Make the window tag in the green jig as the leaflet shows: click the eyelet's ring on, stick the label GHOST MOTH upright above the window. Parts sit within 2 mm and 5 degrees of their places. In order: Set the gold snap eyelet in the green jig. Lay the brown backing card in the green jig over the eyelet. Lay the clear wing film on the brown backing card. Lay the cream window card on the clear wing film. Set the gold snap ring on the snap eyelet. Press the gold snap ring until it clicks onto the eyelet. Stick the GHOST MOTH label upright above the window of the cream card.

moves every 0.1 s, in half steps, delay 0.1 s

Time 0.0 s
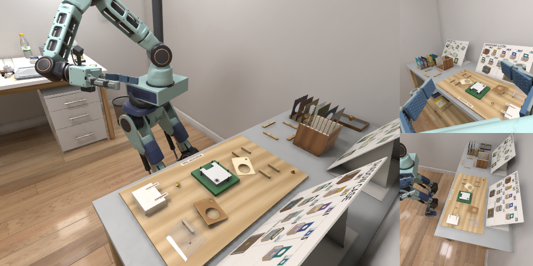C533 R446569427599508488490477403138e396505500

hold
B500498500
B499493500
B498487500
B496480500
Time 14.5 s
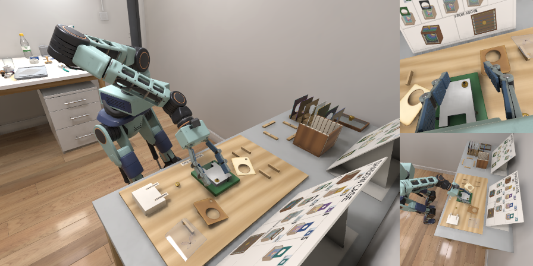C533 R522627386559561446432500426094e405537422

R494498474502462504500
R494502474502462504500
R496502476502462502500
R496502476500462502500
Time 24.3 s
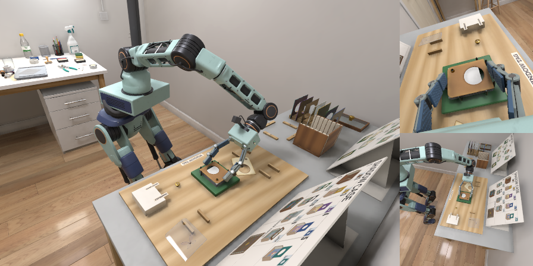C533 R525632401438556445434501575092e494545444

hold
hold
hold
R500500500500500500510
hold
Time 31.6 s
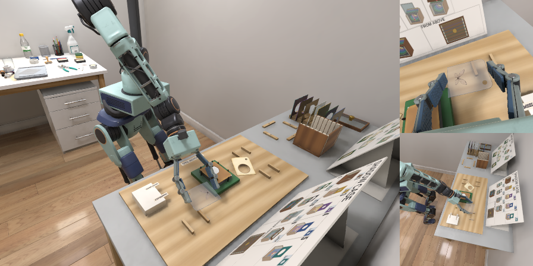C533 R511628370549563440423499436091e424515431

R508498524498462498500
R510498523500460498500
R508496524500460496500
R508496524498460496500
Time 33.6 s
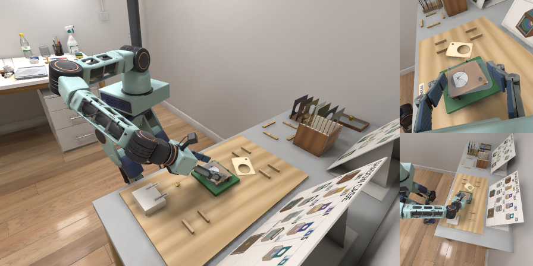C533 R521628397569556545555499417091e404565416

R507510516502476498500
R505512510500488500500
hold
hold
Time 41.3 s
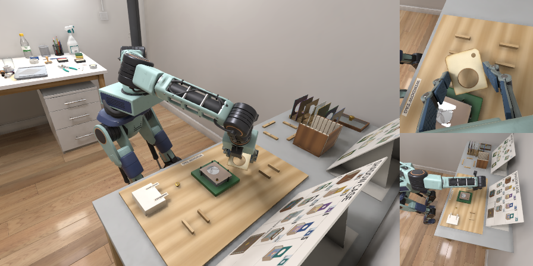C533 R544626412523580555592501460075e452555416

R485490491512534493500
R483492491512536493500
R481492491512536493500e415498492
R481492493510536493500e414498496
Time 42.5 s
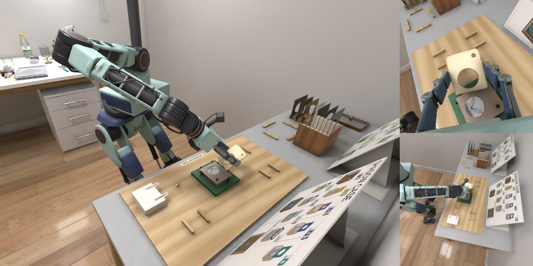C533 R534622407567571522532500405075e410538420

R486498495499536508500
R486500495499536510500
R490502497499536512500
R490504497499534514500
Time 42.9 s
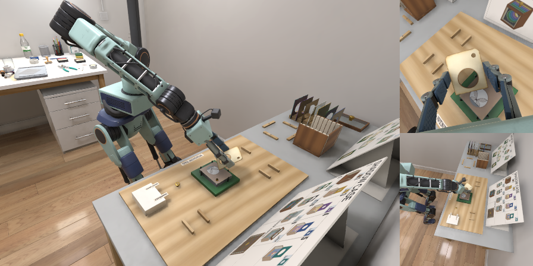C533 R531622406566575503505500400075e415520428

R490502495501534516500
R490502495501536516500
R490504495501534518500
R490504495503534520500
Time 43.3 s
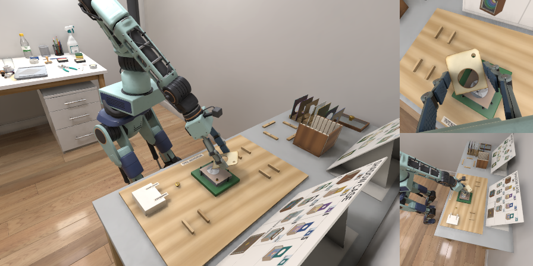C533 R529622405556582488479500402075e431504440

R489504493505534520500e595452568
R489504493505532520500e597462569
R491506493505532520500e593474566
R491506491507532520500e590486562
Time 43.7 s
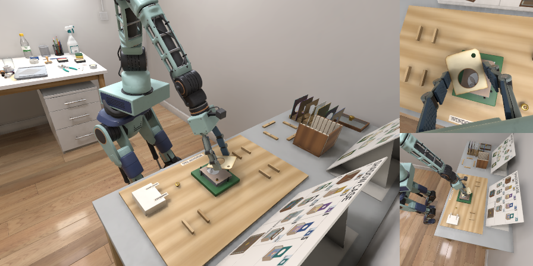C533 R527623403540589480455500411075e450496453

R491508491509532519500e588496556
R491510491511532519500e581506546
R489514491511532519500e575516537
R489516491511530517500e568522525
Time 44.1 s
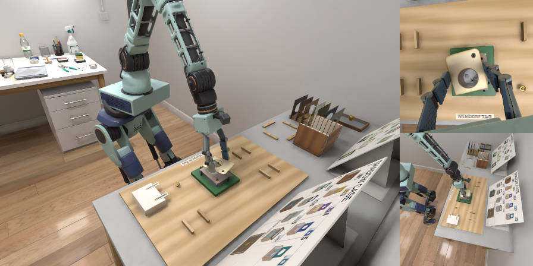C533 R525625401523595480435500424075e467497463

R489518493511526515500e559526516
R494518494509518511500e543522507
R496516496505510508500e528518502
R498510498e514510501
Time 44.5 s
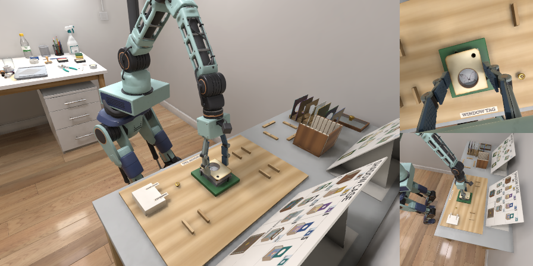C533 R524629400512598484425499434075e477501465

Re504504502
R500500500500500500500
hold
R500500500
R500506502498500498500
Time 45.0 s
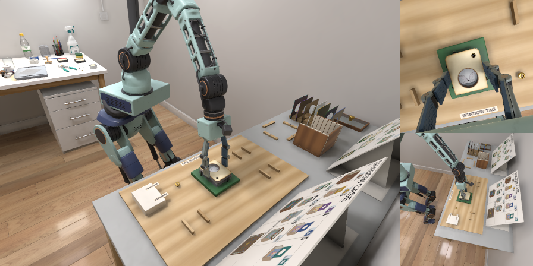C533 R524629400512598484425498434075e477502465

R498510502498500496500e504500504
R500510500498500496500e508502503
R500510500e508504503
R500506500500500500497
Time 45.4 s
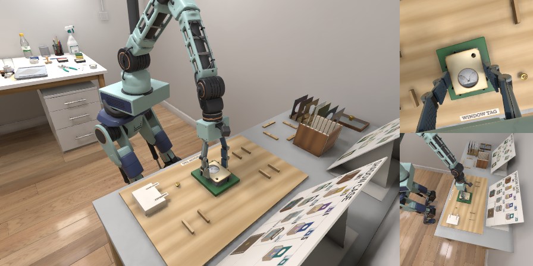C533 R524631400514598483425499434076e478502465

hold
hold
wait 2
R500502500500500500510
hold
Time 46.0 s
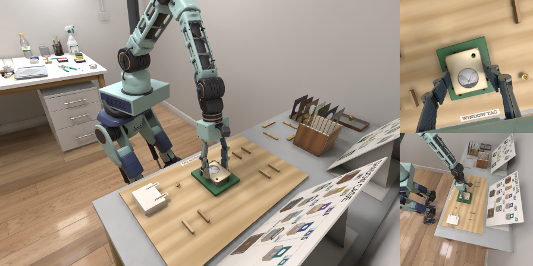C533 R524631400514598483425499434075e479502465

hold
hold
R500492500
R500478500e501492516
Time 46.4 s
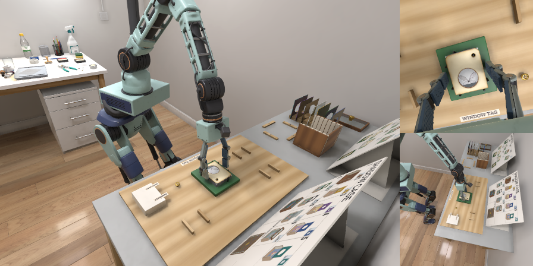C533 R524631400514598483425499434086e478502466

R500476500e503492518
Re503496510
R500498500
R500500500
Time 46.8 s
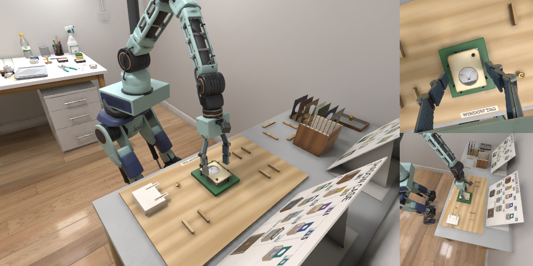C533 R524628400514598483425499434086e479501468

hold
R494498498498502498462
R486492495494506494500e493488515
R473488490489510489500e487480521
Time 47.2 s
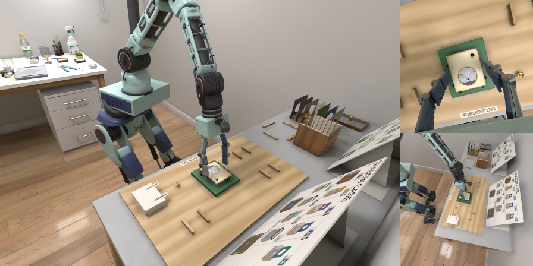C533 R522627400515597481423499436073e478500469

R459488485483516485500e475474520
R451492481479518485500e465472512
R449494482477520486500e456474501
R449500484477520486500e442478480
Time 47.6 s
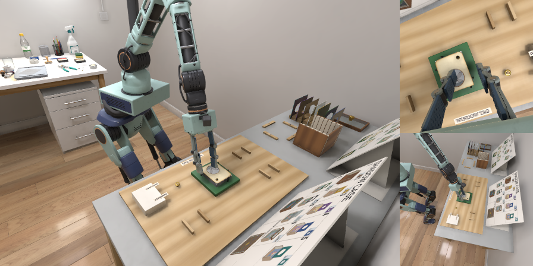C533 R512625396523591464416500446048e471494472

R451506485479518487500
R449508484477518490500
R451508481475516490500
R453510481475518490500
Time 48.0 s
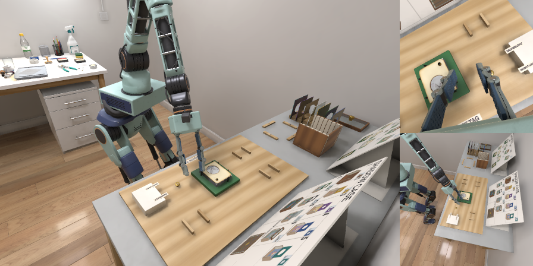C533 R501626392524581446409499458048e456492461

R455514483475518490500e470522448
R457518487475518490500e478532441
R467518488481514491500e482534445
R479516491488508495500e487528455
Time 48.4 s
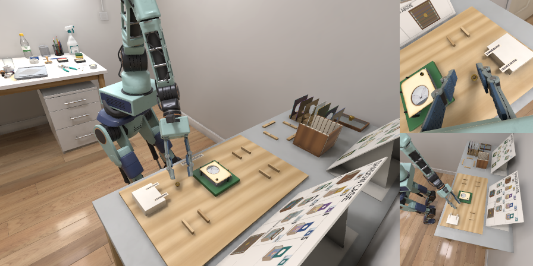C533 R492630389522569431405501470048e451498450

R490508495494504498500e492516474
R496502498e497504492
hold
hold
R500512500500500500479e495514482
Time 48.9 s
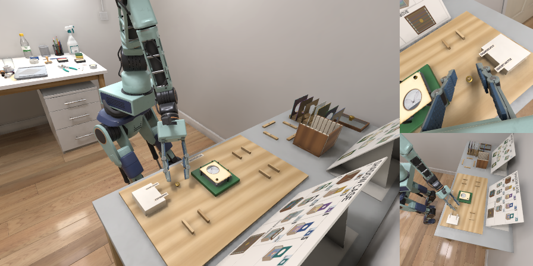C533 R491631389521566428404500472048e450500447

R500524498e488526467
R500524498e486528467
R500516500e488520475
R500508500e489514483
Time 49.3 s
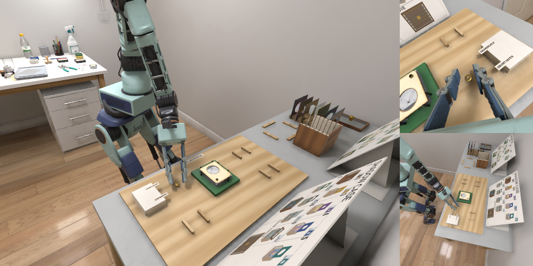C533 R491635389521566428404500472027e447505440

R500506500e487510489
R500502500e492506495
hold
hold
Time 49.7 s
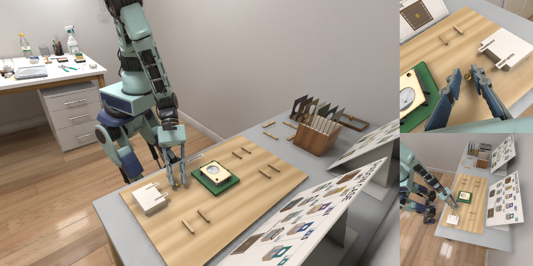C533 R491636389521566428404500472027e445507439

hold
R500500500500500500486
hold
hold
hold
